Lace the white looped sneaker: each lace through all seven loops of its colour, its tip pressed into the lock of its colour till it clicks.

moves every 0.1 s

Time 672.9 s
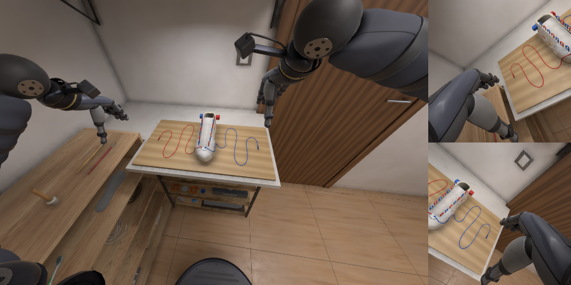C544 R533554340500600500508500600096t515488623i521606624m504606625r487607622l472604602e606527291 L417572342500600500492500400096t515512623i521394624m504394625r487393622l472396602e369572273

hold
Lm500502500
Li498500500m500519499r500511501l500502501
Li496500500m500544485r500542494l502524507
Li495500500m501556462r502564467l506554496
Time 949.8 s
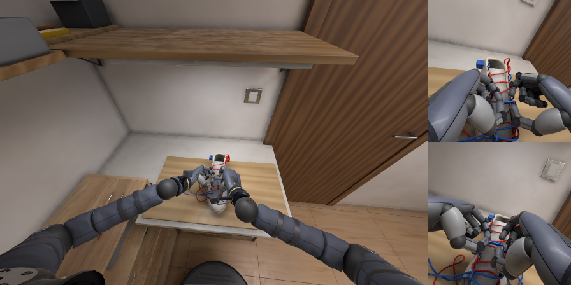C544 R503643338459581542512459591005t517532607i518562608m507543574r490540566l479539560e593620261 L498643338582557498500497400000t518462606i520448608m507456567r490459559l478459554e391611270

R499502501500500503500
R500501500
hold
hold
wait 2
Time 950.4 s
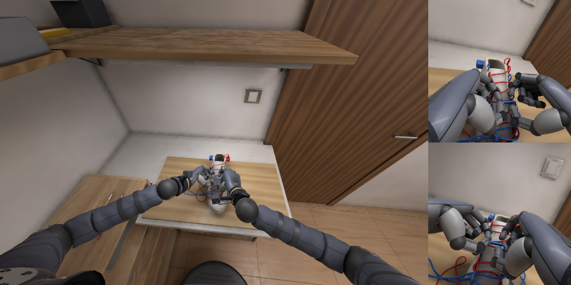C544 R503643339457580542513460591005t517532607i518562608m507543574r490540566l479539560e593620260 L498643338582557498500497400000t518462606i520448608m507456567r490459559l478459554e392611270

Rt500504500i500496500
Rt500505500i501495500
Ri501495500
Ri501495500
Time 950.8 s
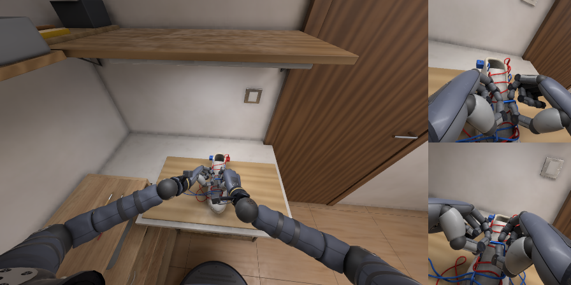C544 R503644339457580542513460591000t517536607i519557608m507543574r490540566l479539560e593620260 L498643338582557498500497400000t518462606i520448608m507456567r490459559l478459554e392611270

Ri500495500
Rt500497500i500495500
Rt500499499i500499499l500500499
Rt501502498i501498498m500500498r500501498l500500498
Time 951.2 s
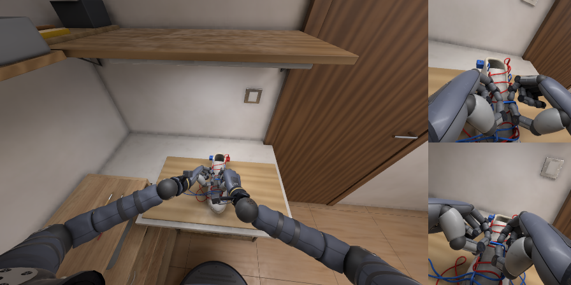C544 R503643339457580542513460591000t517535607i519554608m507543574r490540566l479539560e593620260 L498643338582557498500497400000t518462606i520448608m507456567r490459559l478459554e391611270

Rm500500497r500500497l500500497
Rt500504498i500497499
Ri500497499m500500497r500500497l501500497
Rm500500497r500500497
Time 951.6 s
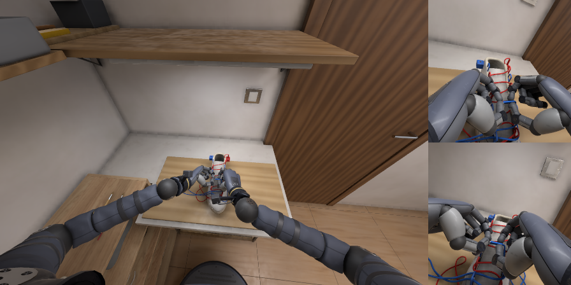C544 R503644339457580542513460591000t517536606i519553608m507543570r490540562l479539556e593620260 L498643338582557498500497400000t518462606i520448608m507456567r490459559l478459554e392611270

Rm500500497l501501498
Rm500500497r500501498l500501498
Rm500501498 Lt500499500i500501500
Lt500501500i500499500
Rr499501499l500501499 Lt500502500i500498500
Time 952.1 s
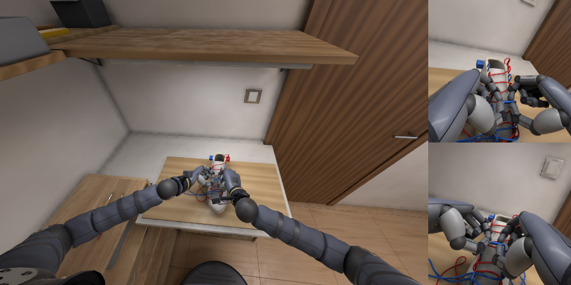C544 R503644339457580542513460591000t517536606i519553608m507544567r490541560l479540554e593620260 L498643338582557498500497400000t518462607i520448608m507456567r490459559l478459554e392611270

Lt500504500i500496500
Lt500505500i500495500
Li499492500m500501503r500500502l500501502
Lt500502500m500501505r500502503l501502503
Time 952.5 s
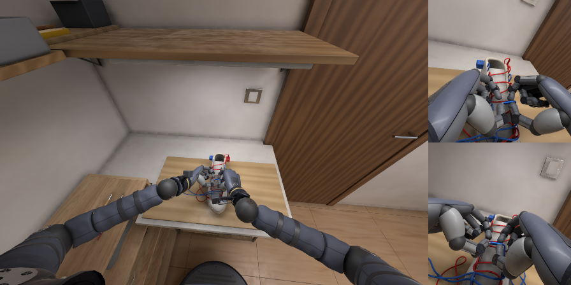C544 R503644339457580542513460591000t517536606i519553608m507544567r490541559l478541553e593620260 L498643338582557498500497400003t518467606i519443608m507456567r490459560l478460554e392611270

Lm500500506r501502503
Li499499500m500500504r500501503l501501503
Lm500500503r500500502
L499500500r500500502
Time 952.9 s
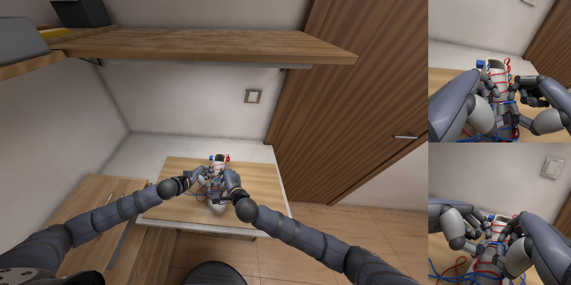C544 R503644339457580542513460591000t517536606i519553608m507544567r490541559l478541553e593620260 L498643338582557498500497400005t518468606i518439608m507457574r490461564l479462558e392611270

L498500500r500500502l500500501
R500500500500500499500 L494500500l500500501
R500501500500500498500 L491501501r500499501
R499504501500499494500 L491504502r500499501l500499501
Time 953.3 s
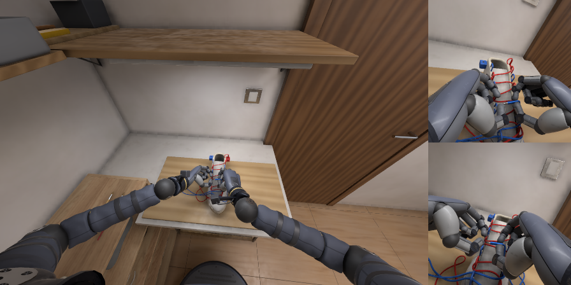C544 R503644339459581542512459591000t517536606i519553608m507544567r490541559l478541553e593620260 L495643338582557498500497400005t518468606i518439608m507457574r490460565l479462559e390609270

R498508501499499490500e495498511 L492507502500501501500
R498509502499499488500e493498513 L494511502
R498509502499499488500e492499512 L496513502499500501500
R499507502500499490500 L499514501
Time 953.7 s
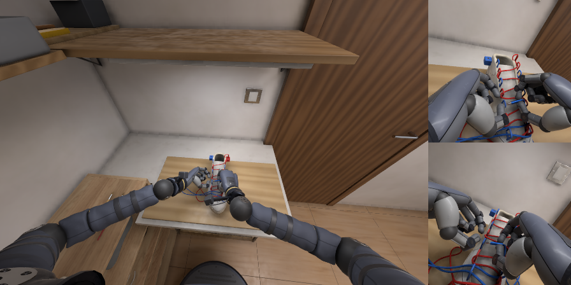C544 R503648339473587540504459591000t517536606i519553608m507544567r490541559l478541553e590619265 L493648339581558497499496400005t518468606i518439608m507457574r490460566l478461560e389608270

R499504500500500494500 L500512500
R500502500 L501509499
R500500500500500499500 L500507499
hold
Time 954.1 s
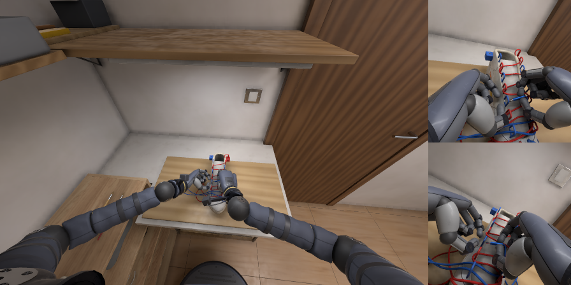C544 R503649340476588540502459591000t517536606i519553608m507544567r490541559l478541553e589619266 L493652339581559497499496400005t518468606i518439608m507457574r490460566l478461560e390610269

hold
hold
L497499501501501502500
L493498501501502505500
L487497501502503508500
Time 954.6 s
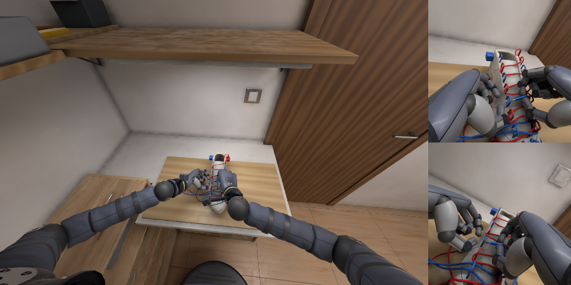C544 R503649340476588540502459591000t517536606i519553608m507544567r490541559l478541553e589619266 L492652339579561497498497400005t518468606i518439608m507457574r490460566l478461560e389608270

L483497502502504511500
L481500502503506514500e487476515
L481504501503506516500e489477514
L481509500503506516500
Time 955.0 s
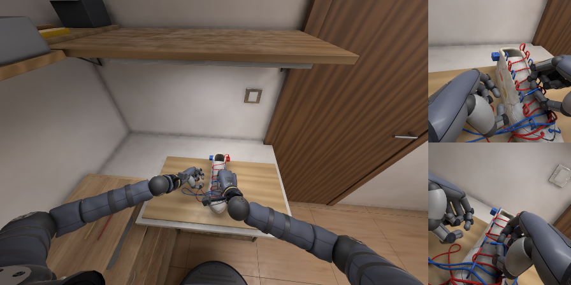C544 R503649340476588540502459591000t517536606i519553608m507544567r490541559l478541553e589619266 L484653340565575494491500400005t518468606i518439608m507457574r490460566l478461560e384600275

L482512500503506516500
L482513500503507517500
L483513500503507517500
L483513500503506516500
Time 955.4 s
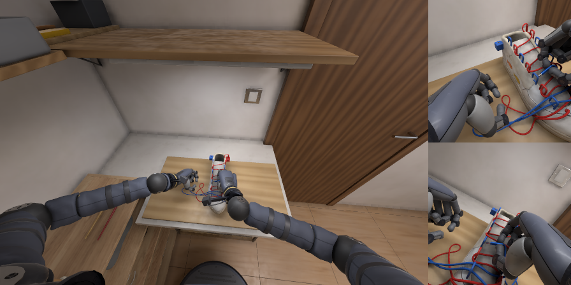C544 R503649340476588540502459591000t517536606i519553608m507544567r490541559l478541553e589619266 L475658340545589493481501402005t518468606i518439608m507457574r490460566l478461560e382595278

L483513499503506516500
L484512500504506516500
L486512500503505514500
L490509499502504510500
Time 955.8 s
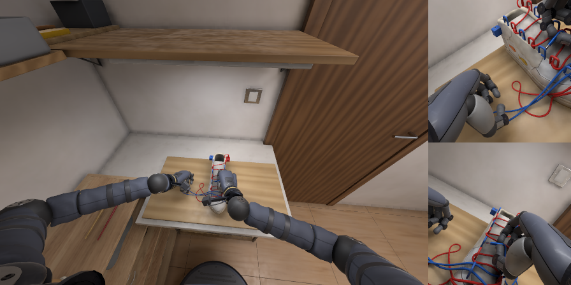C544 R503649340476588540502459591000t517536606i519553608m507544567r490541559l478541553e589619266 L467664340523597494473501404005t518468606i518439608m507457574r490460566l478461560e383594280

L494506499501503507500
L497502500
hold
hold
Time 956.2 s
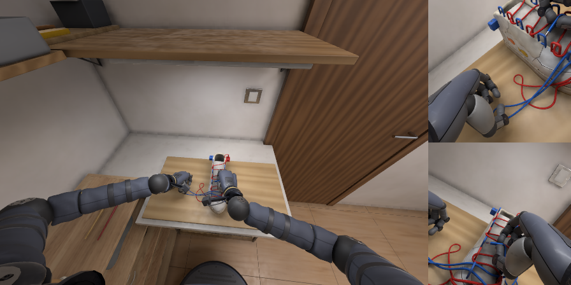C544 R503649339476588540502459591000t517536606i519553608m507544567r490541559l478541553e589619266 L465666340517598495470500404005t518468606i518439608m507457574r490460566l478461560e383593281

hold
L500505499501501502500
L501509499502502504500
L501513498502502505500
L500514499501502504500
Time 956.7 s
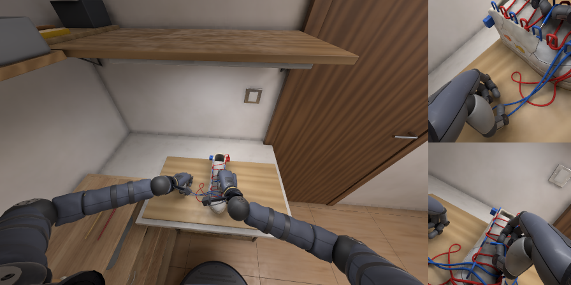C544 R503649339476588540502459591000t517536606i519553608m507544567r490541559l478541553e589619266 L465669339512599496468500405005t518468606i518439608m507457574r490460566l478461560e384595281

L500511499501501503500
L500506500
L500503500
hold
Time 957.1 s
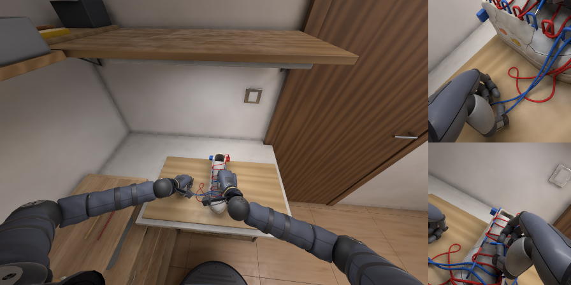C544 R503649340476588540502459591000t517536606i519553608m507544567r490541559l478541553e589619266 L465672339510599497468500405005t518468606i518439608m507457574r490460566l478461560e386597281

hold
Lt500495500i501505500
hold
hold
Li500505500
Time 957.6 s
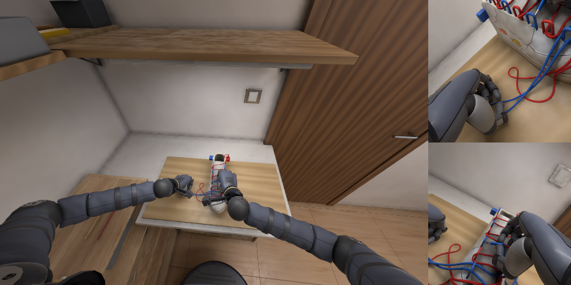C544 R503649339476588540502459591000t517536606i519553608m507544567r490541559l478541553e589619266 L465672339510599497468500405000t518464606i519443608m507457574r490460566l478461560e386597281

Li500505500
Lt499503500i500505500
Lt500504500i501505499
Li501505499
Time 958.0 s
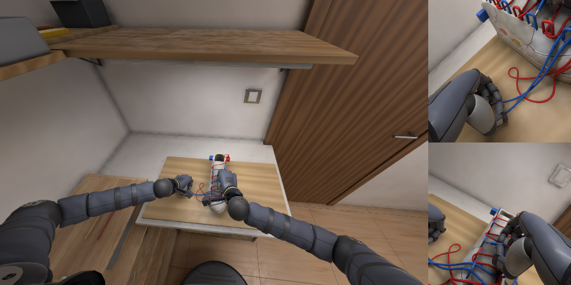C544 R503649339476588540502459591000t517536606i519553608m507544567r490541559l478541553e589619266 L465672339510599497468500405000t517465606i519448608m507457574r490460566l478461560e386597281

Lt500502500
Lt500499500i500501500
Lt500495499i500502499m500500498r500500498l501500499
Lt500493498i500504497m500500497r500500497l501500497
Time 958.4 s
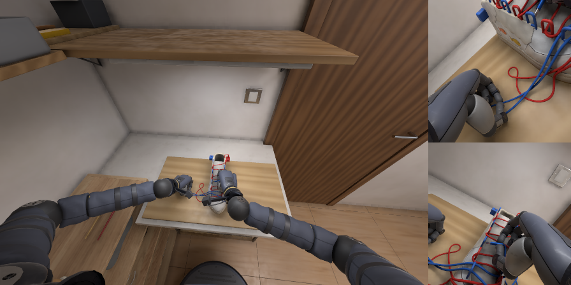C544 R503649340476588540502459591000t517536606i519553608m507544567r490541559l478541553e589619266 L465673339510599497468500405000t518464606i520451607m507457573r490460565l479461559e386597281

Li501504497
Lt500494498i501505497m500500497r500500497
Lm500500497r500500497l501500498
Lt500496498i500503498m500500497l501500498
Lt500495498i501504497m500500497r500500497l500500498
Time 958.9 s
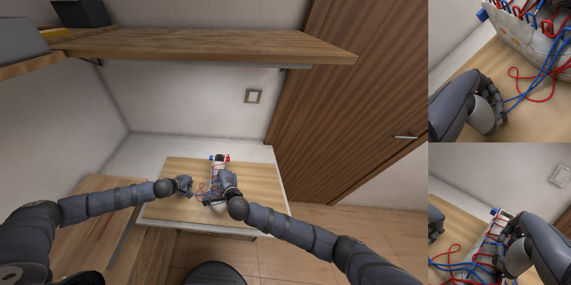C544 R503649340476588540502459591000t517536606i519553608m507544567r490541559l478541553e589619266 L465672339510599497468500405000t518464606i519451607m507456569r490460561l479461556e386597281

L500499500t500494498i501505497m500500497r500500497l500500498
L499497500m500500497l500500498
L496495501m500500497r500499497l500499498
L491494503t500494497m500500497l500499498
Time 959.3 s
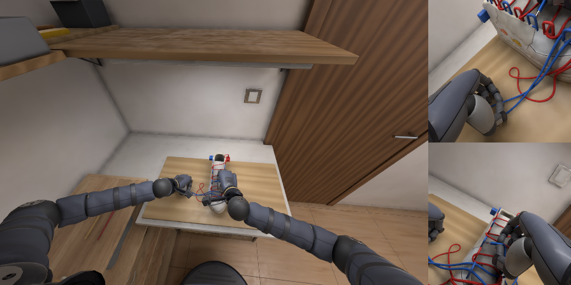C544 R503649339476588540502459591000t517536606i519553608m507544567r490541559l478541553e589619266 L464671339510600497468500405000t518463607i519451608m507456565r491460558l479460553e385596280

L485495504i501506496m500499498
L479497506r499499499l500499499e489486498
L475499507i500505496m499499499
L474499508t499496498i498503497m499500500r499498500
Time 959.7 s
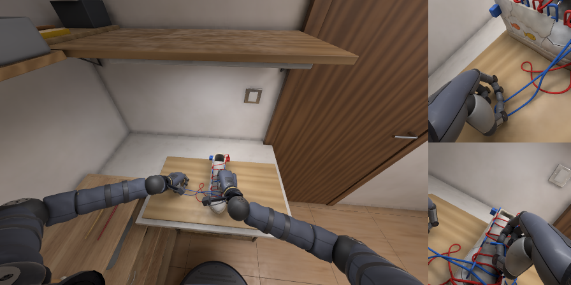C544 R503649340476588540502459591000t517536606i519553608m507544567r490541559l478541553e589619266 L456670342510600497468500405000t518463607i521451608m507455563r490459557l478459551e381591279

L478500506i499503498m500500502r500499501l500500501
L484499505t501497499m500501503r500500502l501500502
L490499503m500500503r500501503l501501502
Lm500500503
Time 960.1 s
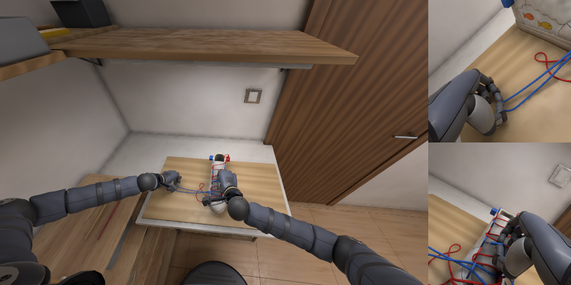C544 R503649340476588540502459591000t517536606i519553608m507544567r490541559l478541553e589619266 L449670344510599497468500405000t518463607i520451608m506456566r490458559l479459553e378588278

L499500500l500501501
Ll500500501
hold
hold
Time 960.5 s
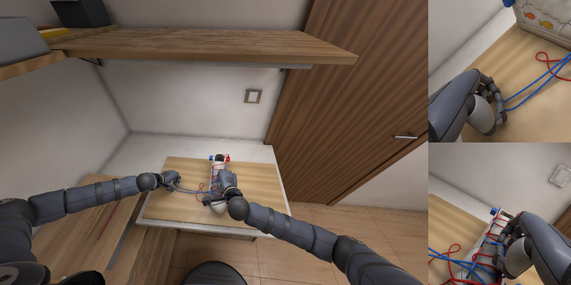C544 R503649339476588540502459591000t517536606i519553608m507544567r490541559l478541553e589619266 L449670344510599497468500405000t518463607i520451608m507456568r490459560l478460554e378588278

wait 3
Li500502498r500500501
Lt500500499i499497499m500501503r500500502l500500502
Lt500503500i498491500m500501505r500499503
Lt500505500i498489500m500500502r500499503
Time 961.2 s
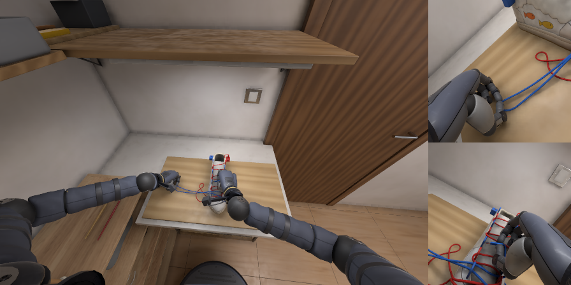C544 R503649339476588540502459591000t517536606i519553608m507544567r490541559l478541553e589619266 L449670344510599497468500405000t518463606i519448607m507457570r490459562l478460556e378588278

Lm500500502r500500502l500500502
Lm500500502r500500502
Lm500500502l500500502
Lm500500502r500501501
Lr500501501
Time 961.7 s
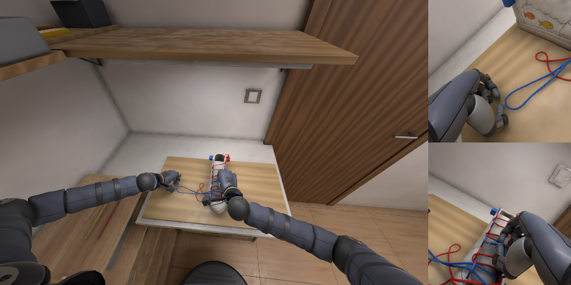C544 R503649339476588540502459591000t517536606i519553608m507544567r490541559l478541553e589619266 L449670344510599497468500405005t517467606i518439608m507457574r490459565l478460559e378588278

Ll501501501
L501497500r500501501
L501492500
L502487500499500498500
L506483499499498495500
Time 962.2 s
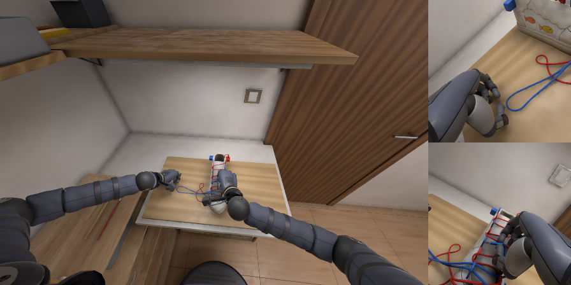C544 R503649339476588540502459591000t517536606i519553608m507544567r490541559l478541553e589619266 L449667344511599497468500405005t517468606i518439608m507457574r490460566l479461559e377586278

L513482499498496491500
L520483498497494487500
L524484497497493484500
L525486497497493482500
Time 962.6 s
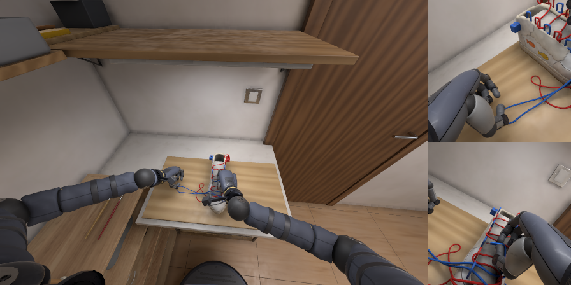C544 R503649339476588540502459591000t517536606i519553608m507544567r490541559l478541553e589619266 L457659343528596495476502403005t517468606i518439608m507457574r490460566l479461559e376586277

L525486497497493482500
L525486497497493483500
L525486496496493483500e503509497
L525487496496493483500e504511496
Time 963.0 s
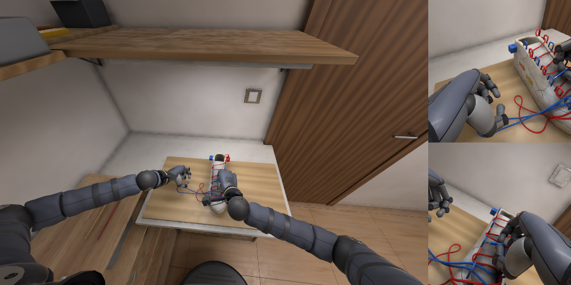C544 R503649339476588540502459591000t517536606i519553608m507544567r490541559l478541553e589619266 L469653342552585495486502401005t517468606i518439608m507457574r490460566l479461559e377590275

R501500500500500501500 L525489497497493483500e507516494
R500500500501501502500 L526493497497493484500e510521492
R499501500501501503500 L525498497498494486500e513524492
R496502500502502503500 L525503497498495488500
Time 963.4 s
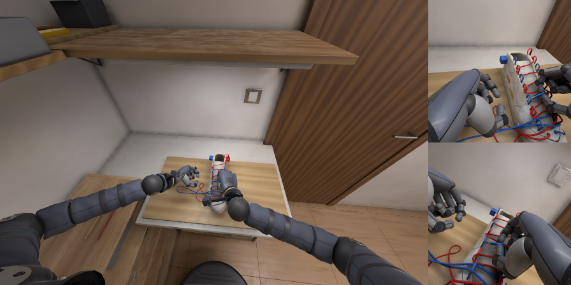C544 R502649340474587541504458591000t517536606i519553608m507544567r490541559l478541553e589620265 L481649340571571497496500400005t517468606i518439608m507457574r490460566l479461559e381598272

R495503500502502503500 L525505497498495489500
R493503500 L524505497498496491500
R492502501 L520505497499497493500
R493502500 L515504498500498496500
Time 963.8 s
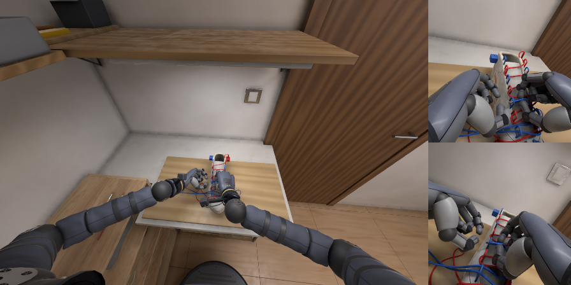C544 R500650340472586543507457590000t517536606i519553608m507544567r490541559l478541553e586622264 L491651339580560500502497400005t517468606i518439608m507457574r490460566l479461559e388609269

R495502500 L510504499500499498500
L506503500
R498501500t501502500l500500501 L504502500
Rm500500501r500500501
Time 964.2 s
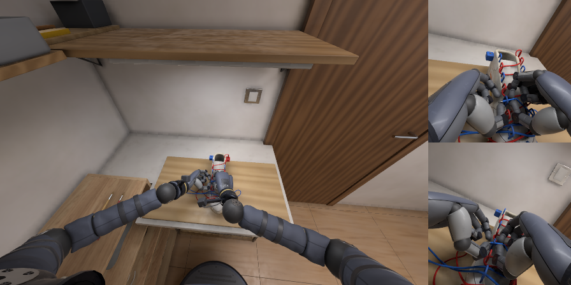C544 R498651340473586543507457590000t517536606i519553608m507544567r490541559l478541554e585622264 L494652339581559500503497400005t517468606i518439608m507457574r490460566l479461559e391612268

R500500500
Rt500502499l501499501
hold
Lt500495500i501505500
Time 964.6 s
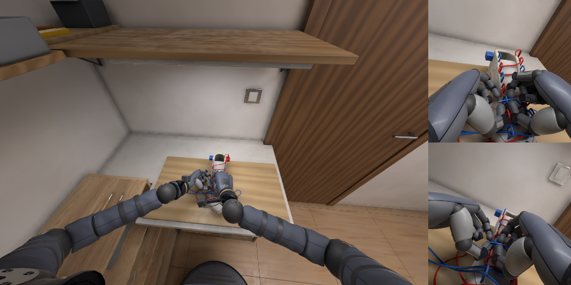C544 R498651340473586543507457590000t518536606i519553608m507544567r490541560l478540555e584622264 L494652339581559500503497400005t517468606i518439608m507457574r490460566l479461559e392612268

L499499500
Li501505500
Li500505500
Li500505500
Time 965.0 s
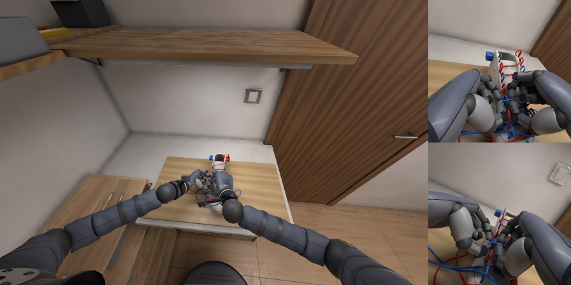C544 R498651340473586543507457590000t517536606i519553608m507544567r490541560l479540555e585622264 L494652339581559500503497400000t517463606i519444608m507457574r490460566l479461559e391612268

Lt500501500i500505500
Lt500500499i500502499r500500499
Lm500500497r500500497l500500498
Lt501497498i501502498
